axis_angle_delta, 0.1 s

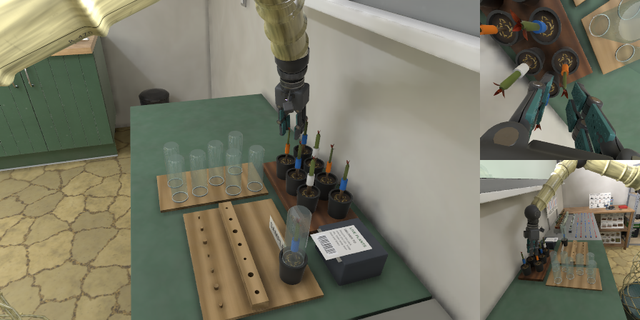R 919 -347 181, 22 2 -98, -11 99 0, 33. Base. Camera 133 -760 644, 66 51 -55, 62 -79 1

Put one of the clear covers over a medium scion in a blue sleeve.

position: -0.2 0.0 0.6; rotation: 0.01 -1.00 0.00 0.1
base: 0.0 0.0 0.0
